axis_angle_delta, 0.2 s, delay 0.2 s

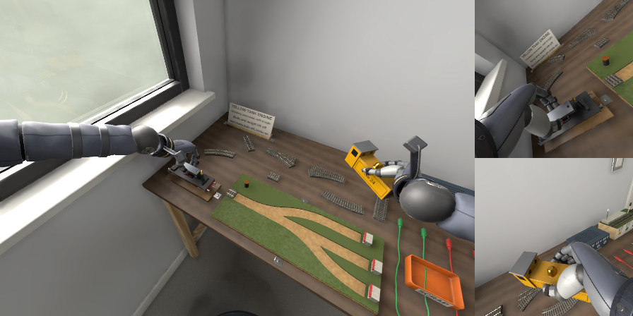R 503 -398 191, 74 20 -64, 26 -96 0, 41, tips 14 15 124, 21 70 125, 4 71 125, -12 71 122, -28 90 109. L 593 169 93, 0 0 -100, -85 53 0, 20, tips 15 -28 124, 24 -64 125, 6 -64 125, -10 -40 61, -21 -40 55. Base. Camera 131 0 613, 70 0 -72, 0 -100 0

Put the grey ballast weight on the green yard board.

right position: 0.0 0.0 0.0; gripper: 2.6; thumb: 0.0 2.2 -0.4; index: 0.0 -1.2 -0.3; middle: 0.0 -0.7 -0.2; ring: 0.0 -0.3 -0.1; little: 0.0 0.0 0.0
left position: -0.2 -0.1 1.8; gripper: 0.6; thumb: 0.2 -2.3 -0.8; index: -0.2 1.0 -0.3; middle: -0.1 1.3 -0.5; ring: 0.0 -0.1 -0.5; little: 0.0 -0.1 -0.3
base: 0.0 0.0 0.0
